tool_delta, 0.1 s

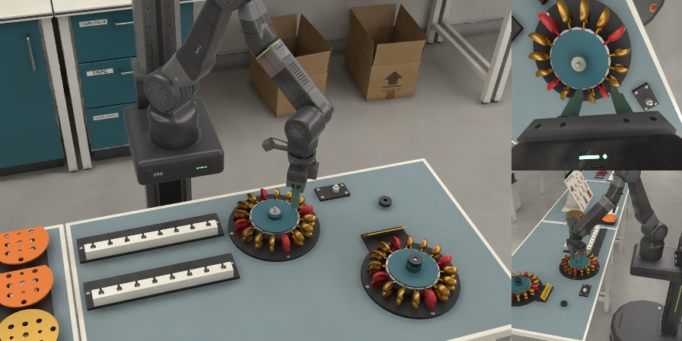R 147 1223 1323, 0 100 0, 24 1 97, 52. Base. Camera 1313, 2 65 76, 100 -3 0

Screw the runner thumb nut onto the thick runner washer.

R456528501500500446500 B500500500
